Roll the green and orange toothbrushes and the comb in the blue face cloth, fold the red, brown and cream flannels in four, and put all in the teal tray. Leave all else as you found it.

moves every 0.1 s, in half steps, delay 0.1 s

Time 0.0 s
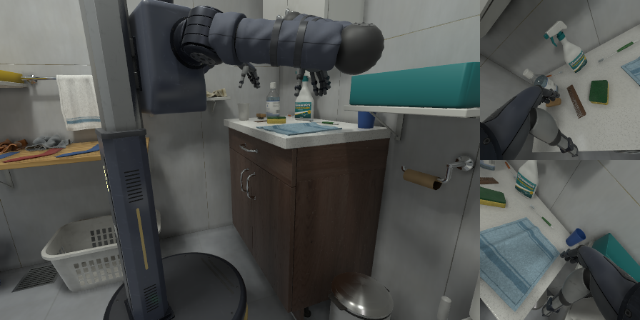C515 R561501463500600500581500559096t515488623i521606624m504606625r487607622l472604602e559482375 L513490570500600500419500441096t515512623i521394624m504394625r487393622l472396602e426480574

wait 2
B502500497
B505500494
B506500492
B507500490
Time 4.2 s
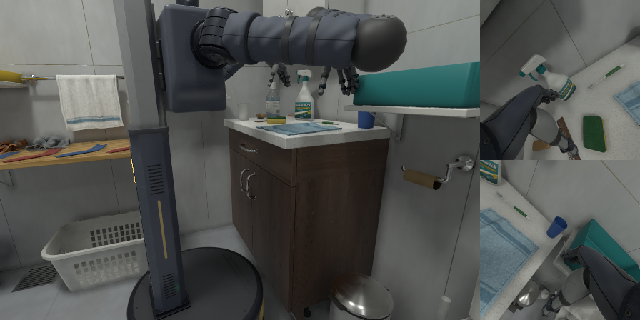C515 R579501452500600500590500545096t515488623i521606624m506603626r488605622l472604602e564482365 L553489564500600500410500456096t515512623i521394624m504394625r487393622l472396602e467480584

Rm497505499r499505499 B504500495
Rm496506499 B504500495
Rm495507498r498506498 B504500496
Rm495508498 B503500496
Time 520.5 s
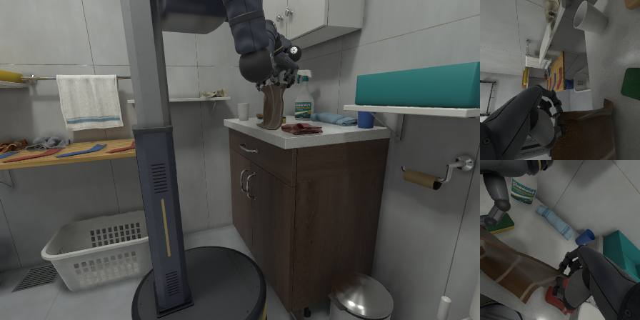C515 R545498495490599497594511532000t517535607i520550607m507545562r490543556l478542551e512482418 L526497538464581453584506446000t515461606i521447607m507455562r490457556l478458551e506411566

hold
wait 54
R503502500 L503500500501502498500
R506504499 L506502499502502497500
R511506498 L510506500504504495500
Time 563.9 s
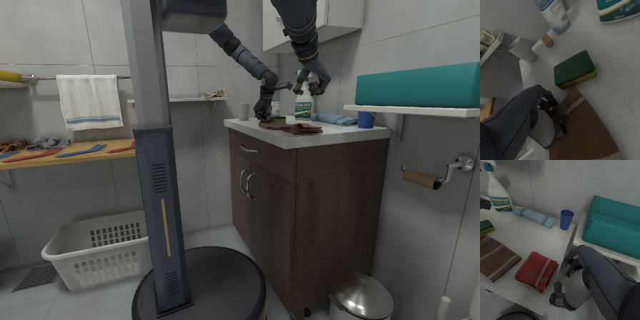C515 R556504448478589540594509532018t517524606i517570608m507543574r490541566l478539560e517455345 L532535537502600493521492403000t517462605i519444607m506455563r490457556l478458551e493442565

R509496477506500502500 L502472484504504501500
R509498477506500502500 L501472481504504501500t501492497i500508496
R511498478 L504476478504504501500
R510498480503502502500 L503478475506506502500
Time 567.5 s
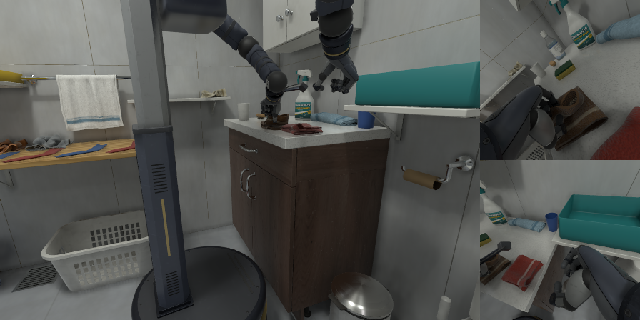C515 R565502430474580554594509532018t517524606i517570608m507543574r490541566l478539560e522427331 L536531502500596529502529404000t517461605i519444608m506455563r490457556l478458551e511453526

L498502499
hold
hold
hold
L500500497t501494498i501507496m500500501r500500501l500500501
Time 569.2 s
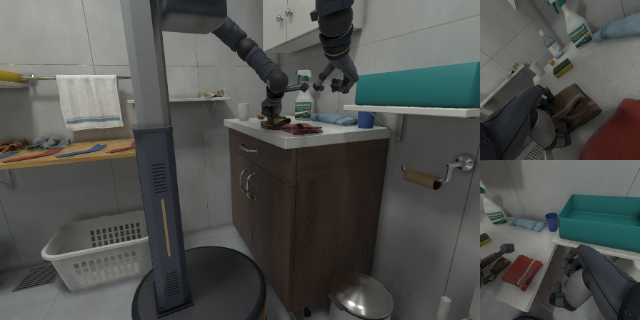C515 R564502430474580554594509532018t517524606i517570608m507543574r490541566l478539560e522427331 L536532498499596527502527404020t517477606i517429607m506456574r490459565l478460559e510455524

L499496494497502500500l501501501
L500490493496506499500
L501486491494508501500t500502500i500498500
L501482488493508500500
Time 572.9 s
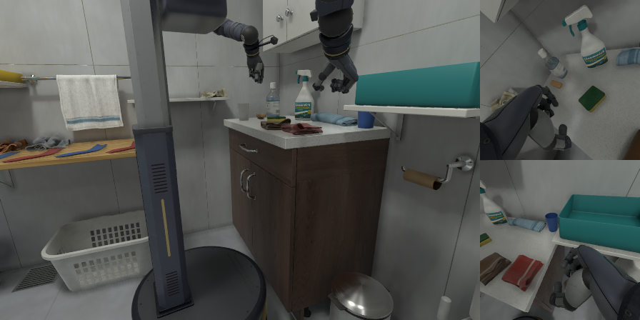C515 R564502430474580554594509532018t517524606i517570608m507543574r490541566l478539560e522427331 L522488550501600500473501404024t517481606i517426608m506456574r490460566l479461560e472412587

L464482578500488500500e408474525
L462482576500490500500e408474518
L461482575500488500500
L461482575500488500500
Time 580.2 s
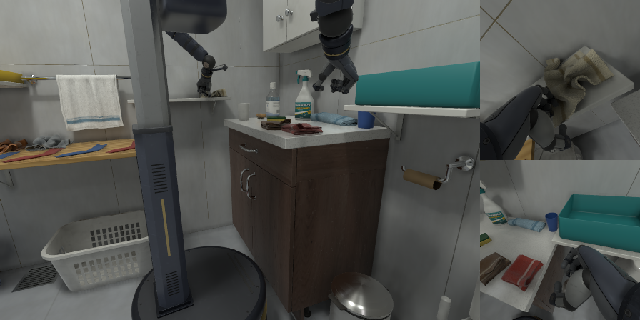C515 R564502430474580554594509532018t517524606i517570608m507543574r490541566l478539560e522427331 L451504618497600506542507409021t517479606i517428607m506456574r490460566l479461559e405403578

L498502506t500502500i500500501m500500501r500500501
L499502504t500497500i500502501
L498502503t500497499i500502500m500500499r500500499
L496502505t501493499i501506499m500500497r500500497l500499498
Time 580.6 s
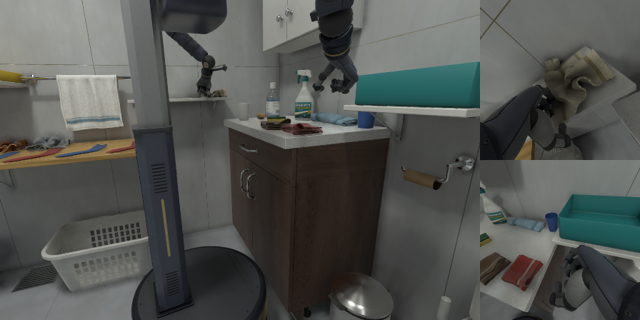C515 R564502430474580554594509532018t517524606i517570608m507543574r490541566l478539560e522427331 L450504619497600506542507409018t516476606i517431607m506456574r490460566l479461559e405403578

L498502506t501491498i501509498l501500497
L499502504i501508498m500500497r500500497l501500497
L498504503t501494499i501506499m500500497r500500497l501499498
L498502503t501495499i501504499m500500497r500500497l500500498
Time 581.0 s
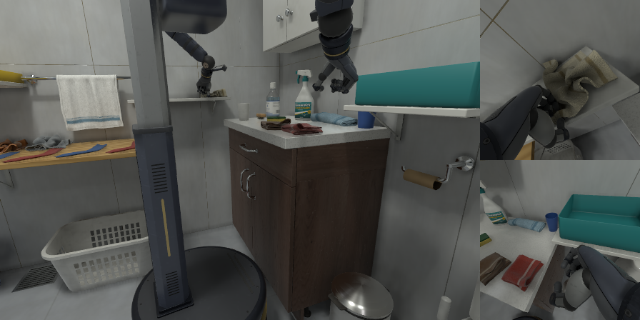C515 R564502430474580554594509532018t517524606i517570608m507543574r490541566l478539560e522427331 L450504620497600506542506409004t518468604i519439604m506456570r490460562l479461556e405403578

L498502503t500496499i500504500m500500497r500500497l500500498
L498502506t500495499i500505500m500500497r500500497l500500498
Lt500495499i500505500m500500497l500499498
L498504503t501494499i501505500m500500497r500499498l500499498
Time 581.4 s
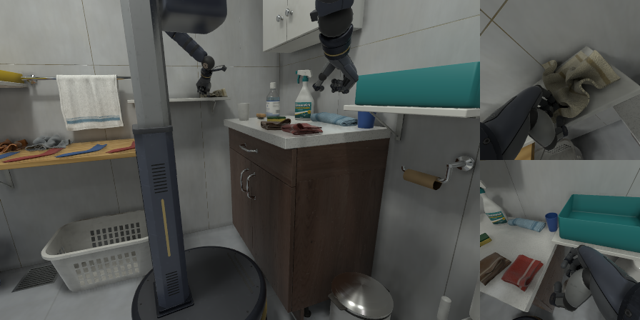C515 R564502430474580554594509532018t517524606i517570608m507543574r490541566l478539560e522427331 L450504620497600506542506409000t518464604i519443605m506456566r490460559l479460553e405403578

Lt501494498i501505499r500499498
L499504502t501493497i501506499m500499498l500499499
Lr499499499l500499499
Lt501493497i501506499m500499499
Lr500499499
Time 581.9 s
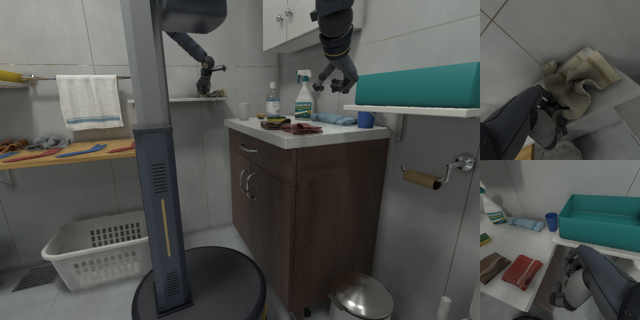C515 R564502430474580554594509532018t517524606i517570608m507543574r490541566l478539560e522427331 L449504621497600506542507409000t518463605i520445605m506455563r490458556l478459551e405403578

Lt501492496r500498499
Li500506498
hold
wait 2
L499498502
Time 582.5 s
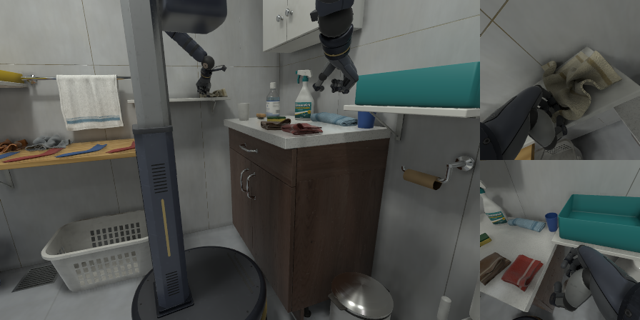C515 R564502430474580554594509532018t517524606i517570608m507543574r490541566l478539560e522427331 L450504621497600506542507409000t518463605i519446605m506455563r490457556l478458551e405403578

L500496503
L501488506498500499500t501491496i501506498
L501478506
L499470504
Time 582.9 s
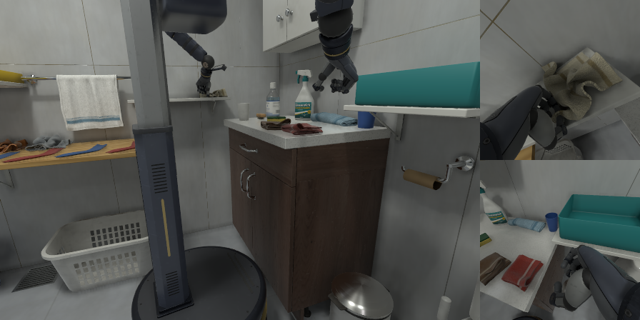C515 R564502430474580554594509532018t517524606i517570608m507543574r490541566l478539560e522427331 L450502622498600505542506409000t518463606i519446606m506455563r490457556l478458551e403402577

L501464506497500500500t501491495i501507497
L500464507
L501466508498500499500
L502466511498502499500
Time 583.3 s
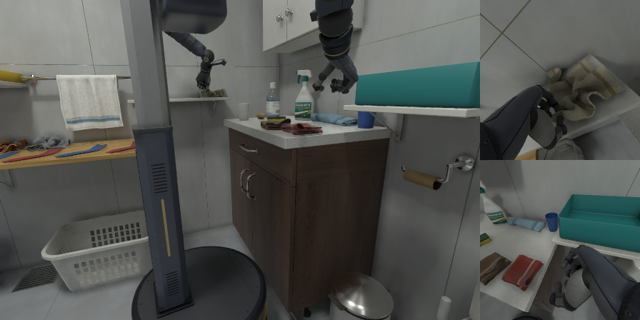C515 R564502430474580554594509532018t517524606i517570608m507543574r490541566l478539560e522427331 L450494623498600504542504409000t517463606i519446606m506455563r490457556l478458551e399401574

L500466510498502499500
L500466510498502499500
L500466510496502499500
L502466511
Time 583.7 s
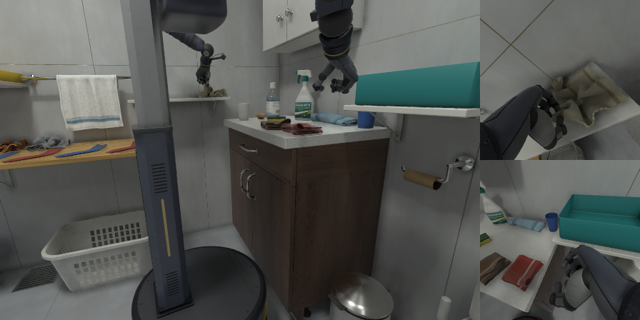C515 R564502430474580554594509532018t517524606i517570608m507543574r490541566l478539560e522427331 L450486625499600502540502408000t517463606i519446606m506455563r490457556l478458551e396400572

L502466511497500498500
L500470510497502498500
L500474510e489508492
L500482507e492508494
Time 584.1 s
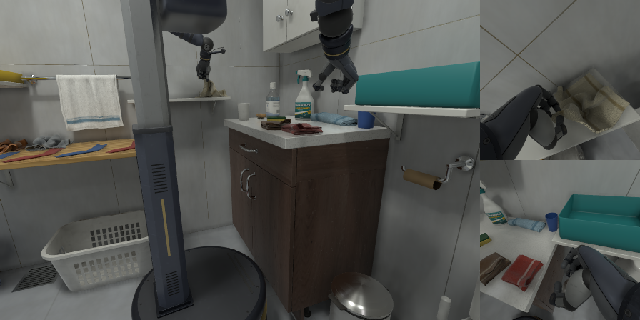C515 R564502430474580554594509532018t517524606i517570608m507543574r490541566l478539560e522427331 L450480627500600500539500408000t517463606i519446606m506455563r490457556l478458551e393401570

L500490503498500499500e500502497
L502496501
L502498501
hold
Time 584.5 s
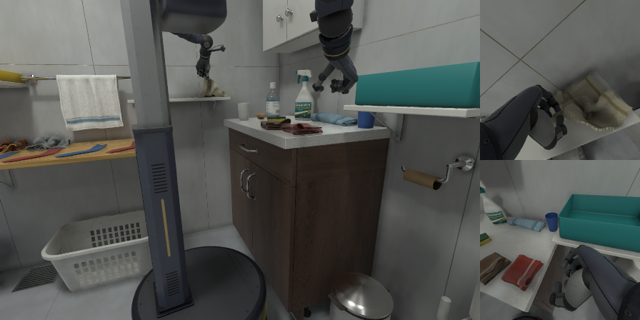C515 R565502430474580554594509532018t517524606i517570608m507543574r490541566l478539560e522427331 L450478628500600499539499408000t517463606i519446606m506455563r490457556l478458551e393401569

hold
L500496500
L500492500
L501488498500502500500
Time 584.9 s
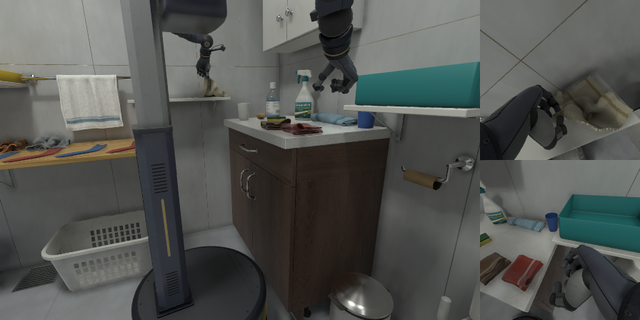C515 R564502430474580554594509532018t517524606i517570608m507543574r490541566l478539560e522427331 L450477628500600499539499408000t517463606i519446606m506455563r490457556l478458551e393401569

L503482500498504499500
L504474501496504499500
L504468501496504499500
L506462499496506499500
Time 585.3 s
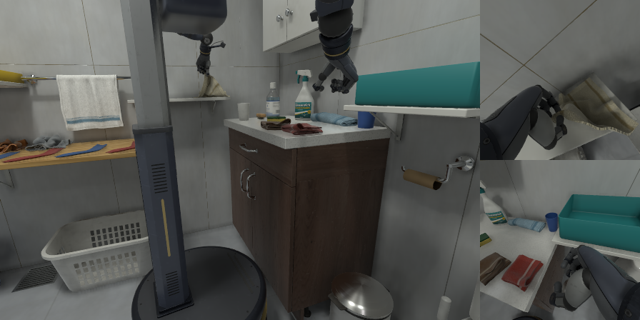C515 R564502430474580554594509532018t517524606i517570608m507543574r490541566l478539560e522427331 L451472628501600497536497407000t518463606i519446606m506455563r490457556l478458551e392400568

L507456500496506499500
L510452500494508498500
L511450498494508498500
L511450498494508498500
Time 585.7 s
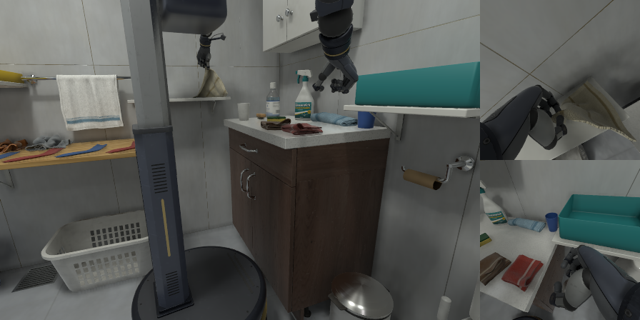C515 R564502430474580554594509532018t517524606i517570608m507543574r490541566l478539560e522427331 L453461628502600493531493405000t518463606i519446606m506455563r490457556l478458551e391400567

L511452495492510497500t501490495
L512452494491510499500
L514452495491510499500e505508506
L517456493490512497500e507512507
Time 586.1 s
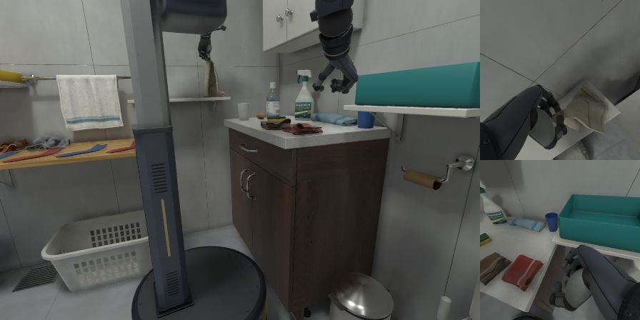C515 R564502430474580554594509532018t517524606i517570608m507543574r490541566l478539560e522427331 L456450626502599487524487404000t518463607i519446606m506455563r490457556l478458551e391401567

L519458491490514497500
L518460488491514499500
L521462485491514499500
L523466482490514500500
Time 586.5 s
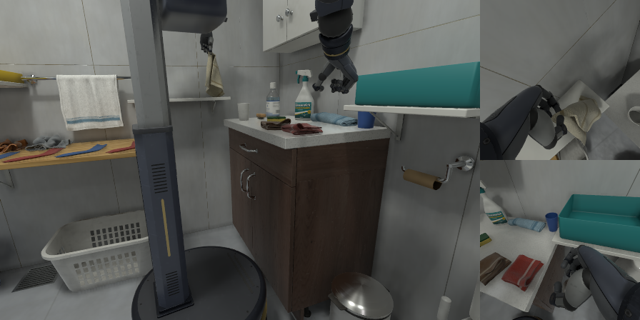C515 R564502430474580554594509532018t517524606i517570608m507543574r490541566l478539560e521427331 L461441623502598478512478403000t518462607i519446606m506455563r490457556l478458551e393401569

L526468481490514500500
L527472480491514499500
L528476478491516499500
L530480475493516500500
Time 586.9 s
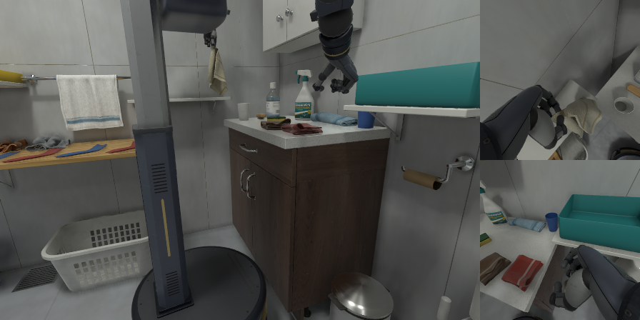C515 R564502430474580554594509532018t517524606i517570608m507543574r490541566l478539560e521427331 L466435619500596473502473404000t518462607i519446606m506455563r490457556l478458551e396401572

L531484473494516501500
L534488470494518501500
L535490469494518501500
L536492467496516499500
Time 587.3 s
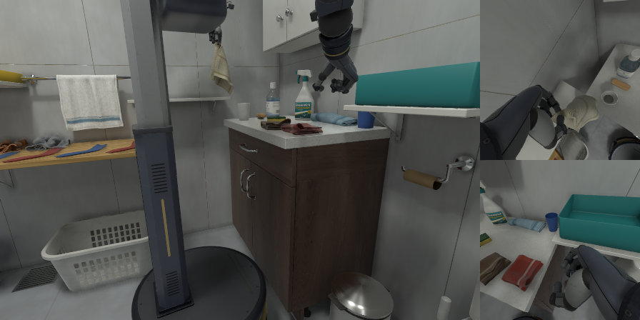C515 R564502430474580554594509532018t517524606i517570608m507543574r490541566l478539560e521427331 L473432612495595469490469406000t518462607i519446606m506455563r490457556l478458551e400401575

L536494467496516499500
L537496465496518499500
L538498464496518499500
L538498464497518500500
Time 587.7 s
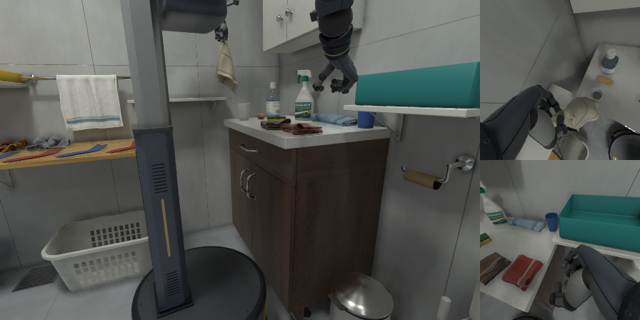C515 R564502430474580554594509532018t517524606i517570608m507543574r490541566l478539560e521427331 L482431604491594467476466409000t518462607i519446606m506455563r490457556l478458551e405401578

L538500464497518500500
L538500464497516500500
L540500462497516500500
L540502462498518499500
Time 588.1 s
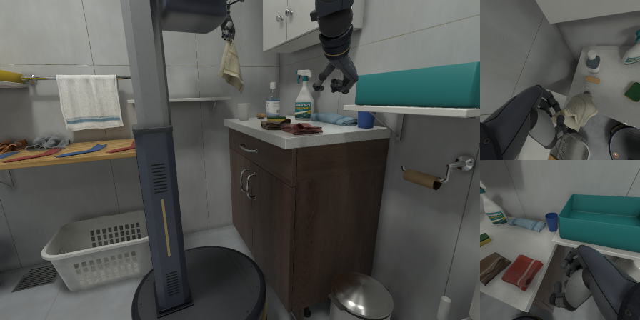C515 R564502430474580554594509532018t517524606i517570608m507543574r490541566l478539560e521427331 L491431595486593467464464414000t518462607i519446606m506455563r490457556l478458551e411401582

L540504462498518499500
L538504461500518500500
L537504462500516500500i501508497
L538506464498516499500
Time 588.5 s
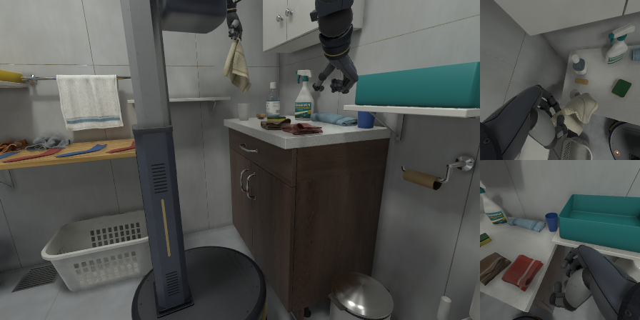C515 R564502430474580554594509532018t517524606i517570608m507543574r490541566l478539560e521427331 L498432588482593469455464418000t518462607i519446606m506455563r490457556l478458551e418401585

L538506464498518499500
L537508462500518500500
L538508461501516498500
L540508462501516498500t500489494
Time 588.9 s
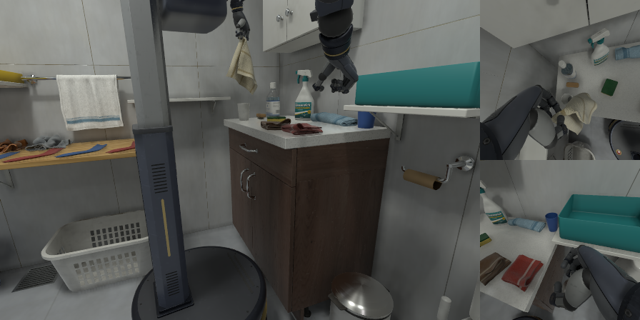C515 R564502430474580554594509532018t517524606i517570608m507543574r490541566l478539560e521427331 L507434580479594472444465425000t518463607i519447607m506455563r490457556l478458551e426401587

L538510464501516498500
L537512462500516497500
L535512461500516497500
Re500502500 L535512461501516498500e540498506
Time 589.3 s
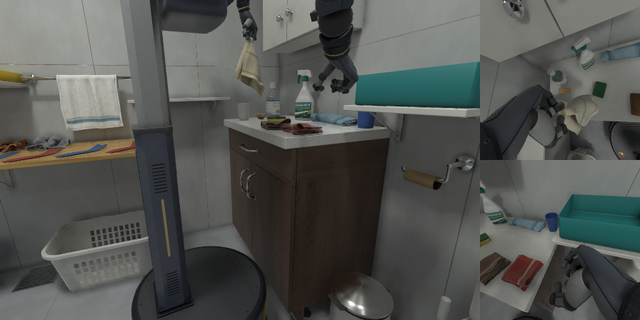C515 R564502430474580554594509532018t517524606i517570608m507543574r490541566l478539560e521427331 L516437571476594475434466434000t518462607i519446607m506455563r490457556l478458551e434402589

L534510463501516498500i502508496
L522504479
L507502493
hold
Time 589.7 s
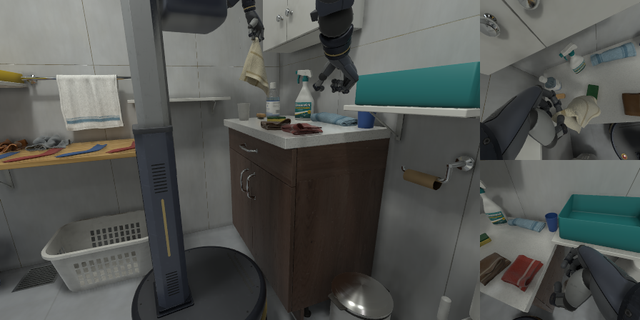C515 R565502430474580554594509532018t517524606i517570608m507543574r490541566l478539560e521427331 L520438567475594477430466437000t519462607i522446607m506455563r490457556l478458551e440402590

hold
hold
hold
hold
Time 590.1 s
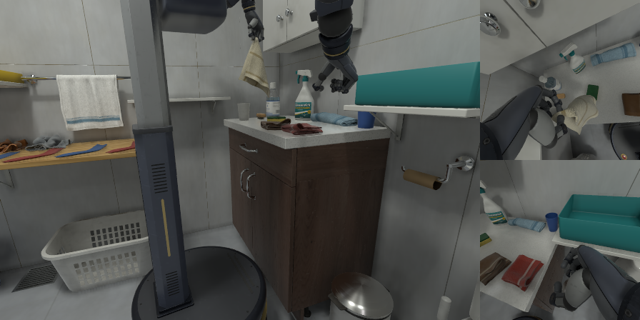C515 R564502430474580554594509532018t517524606i517570608m507543574r490541566l478539560e521427331 L520438567476594477430467437000t519462607i522447607m506455563r490457556l478458551e440402590

hold
hold
L513506485501508498500
L531512468501514498500
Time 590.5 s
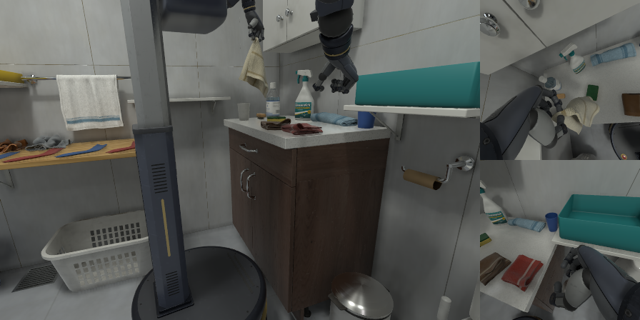C515 R564502430474580554594509532018t517524606i517570608m507543574r490541566l478539560e521427331 L522439565475595479427467440000t519462607i522447607m506455563r490457556l478458551e441402590

L538514461503516500500
L539512459502514497500
L535512459502514497500
L532512459502514497500
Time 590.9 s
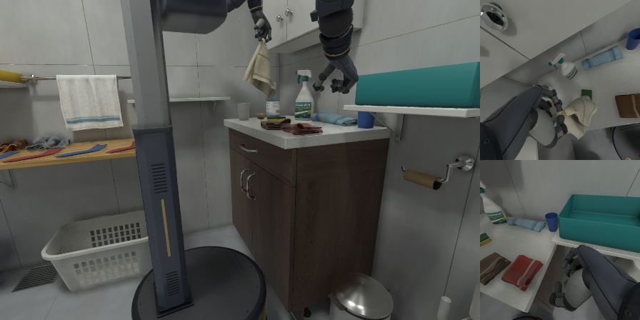C515 R565502430474580554594509532018t517524606i517570608m507543574r490541566l478539560e521427331 L530442556474595483421469448000t519462607i522446607m506455563r490457556l478458551e452403591

L531512461501514496500
L532514459501514496500
L532514459502512497500e543500494
L535512459504512495500
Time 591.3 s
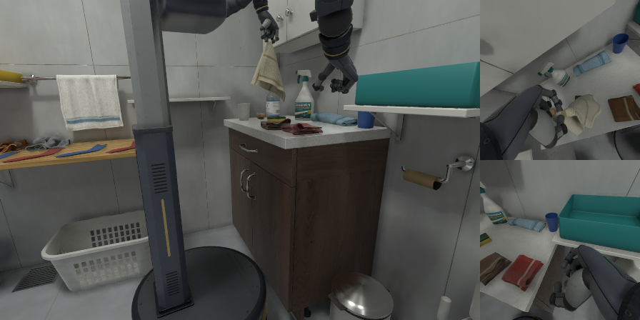C515 R564502430474580554594509532018t517524606i517570608m507543574r490541566l478539560e521427331 L536445549475596487415472455000t519462607i522446607m506455563r490457556l478458551e461404589

L533512457502512494500
L530514458501512496500
L528512461501510496500
L526510464502510494500
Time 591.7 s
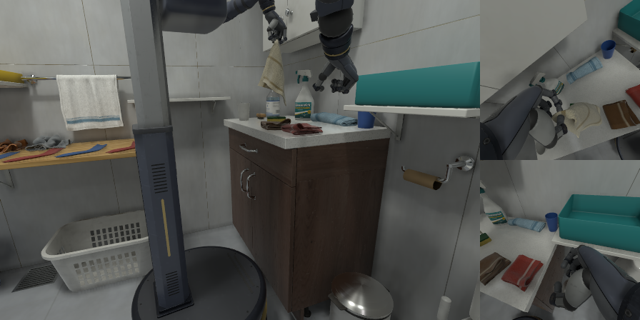C515 R564502430474580554594509532018t517524606i517570608m507543574r490541566l478539560e521427331 L543447540478597490411475462000t519462607i522446607m506455563r490457556l478458551e471406587

L522510469504510495500
L518510471502508497500
L515506476500506497500
L510504483500504497500
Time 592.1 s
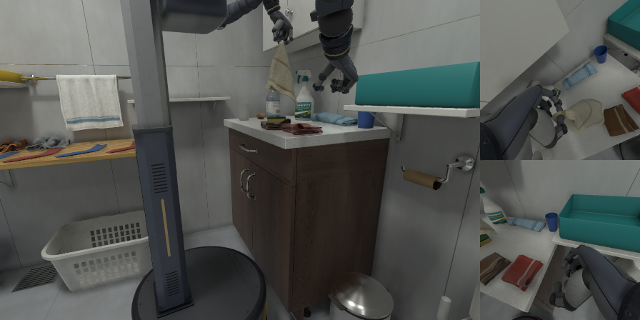C515 R565502430474580554594509532018t517524606i517570608m507543574r490541566l478539560e521427331 L548450533480598493408479467000t519462607i522446607m506455563r490457556l478458551e477407585

L507502490
L505502494
L502502497500502500500
L500500500
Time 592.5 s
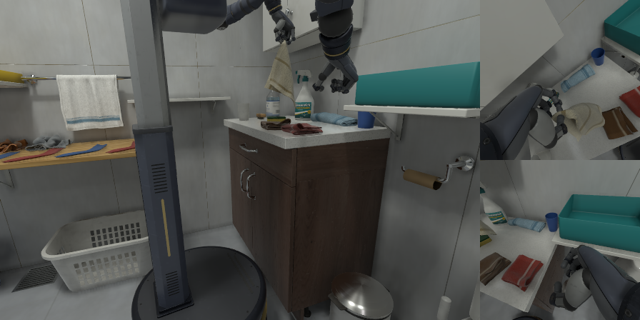C515 R564502430474580554594509532018t517524606i517570608m507543574r490541566l478539560e521427331 L549450532480598493407479468000t519462607i522446607m506455563r490457556l478458551e479408584

L499498502500500500500
hold
L500500500
hold
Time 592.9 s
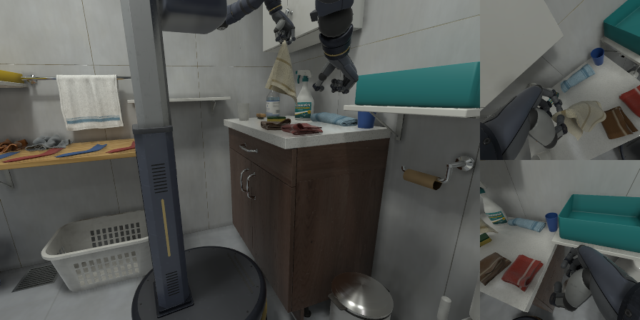C515 R564502430474580554594509532018t517524606i517570608m507543574r490541566l478539560e521427331 L549450532480598493407479468000t519462607i522446607m506455563r490457556l478458551e479408585

hold
hold
hold
hold
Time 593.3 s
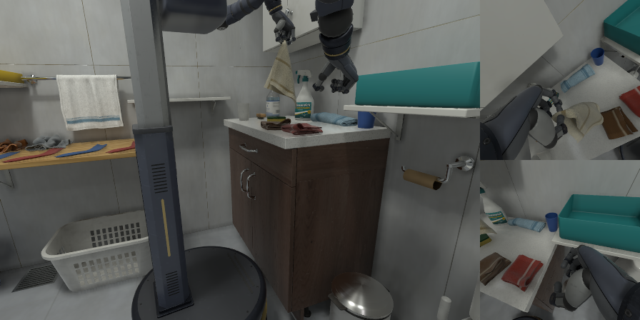C515 R564502430474580554594509532018t517524606i517570608m507543574r490541566l478539560e521427331 L549450532480598493407479468000t519462607i522446607m506455563r490457556l478458551e479408584

hold
hold
hold
hold
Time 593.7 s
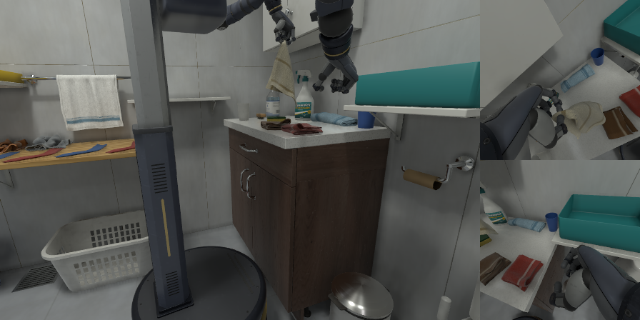C515 R564502430474580554594509532018t517524606i517570608m507543574r490541566l478539560e521427331 L549450532480598493407479468000t519462607i522446607m506455563r490457556l478458551e479408584

hold
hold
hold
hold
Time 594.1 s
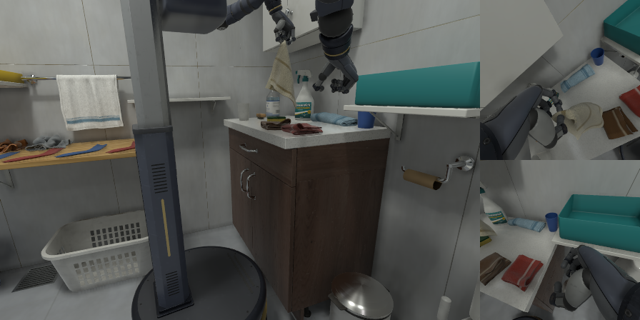C515 R564502430474580554594509532018t517524606i517570608m507543574r490541566l478539560e521427331 L549450532480598493407479468000t519462607i522446607m506455563r490457556l478458551e479408584

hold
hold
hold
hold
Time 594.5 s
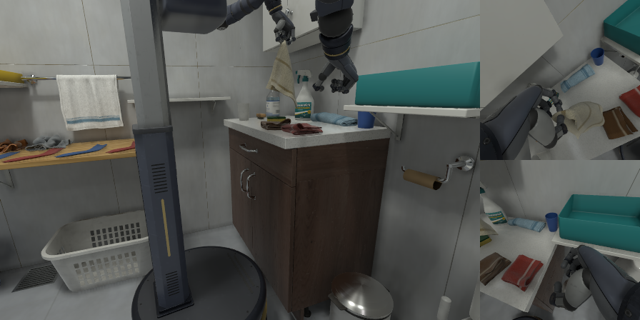C515 R564502430474580554594509532018t517524606i517570608m507543574r490541566l478539560e521427331 L549450532480598493407479468000t519462607i522446607m506455563r490457556l478458551e479408584

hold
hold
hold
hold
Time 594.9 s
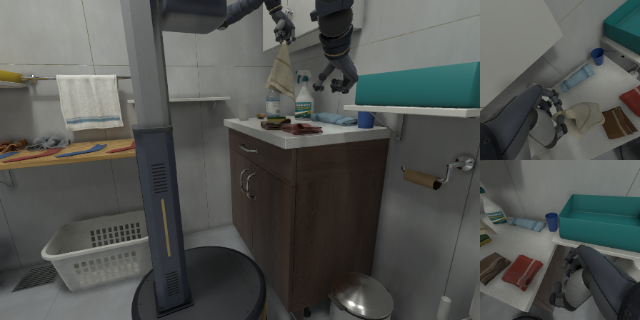C515 R564502430474580554594509532018t517524606i517570608m507543574r490541566l478539560e521427331 L549450532480598493407479468000t519462607i522446607m506455563r490457556l478458551e479408584

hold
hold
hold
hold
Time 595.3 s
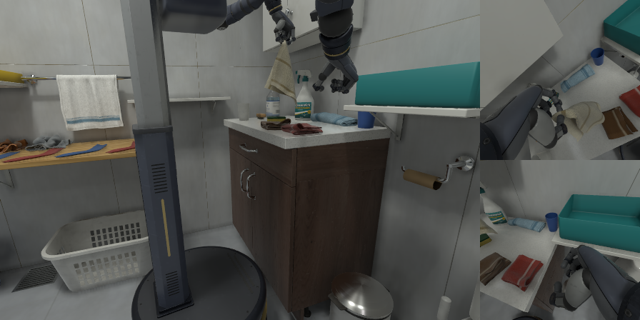C515 R564502430474580554594509532018t517524606i517570608m507543574r490541566l478539560e521427331 L549450532480598493407479468000t519462607i522446607m506455563r490457556l478458551e479408585

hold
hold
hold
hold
